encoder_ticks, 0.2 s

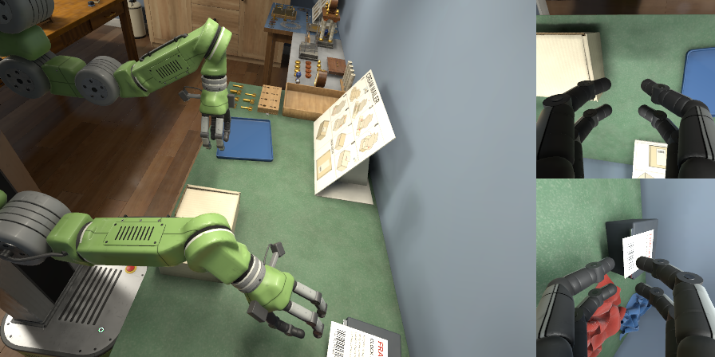R joints 0 17 40 47 5 -62 31, 791 -236 938, 77 -16 -61, 60 -12 79, 24, tips 18 -20 146, 18 20 147, -18 20 147, -18 -20 147. L joints 3 -9 88 44 84 -165 -14, 521 184 996, 7 -13 -99, 2 99 -13, 34, tips 18 25 147, 18 -25 147, -18 -25 147, -18 25 147. Torso joints 690. Base. Camera 668 -440 1495, 1 71 -70, 99 10 12
2045,2238,2507,2585,2104,1343,2404,24,18,-20,146,18,20,147,-18,20,147,-18,-20,147,2078,1940,3048,2550,3006,169,1894,34,18,25,147,18,-25,147,-18,-25,147,-18,25,147,690,0,0,2048

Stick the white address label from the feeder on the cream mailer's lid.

2048,2269,2447,2561,2052,1448,2393,24,18,-20,146,18,20,147,-18,20,147,-18,-20,147,2077,1942,3046,2549,3006,170,1894,34,18,25,147,18,-25,146,-18,-25,146,-18,25,147,690,0,0,2048
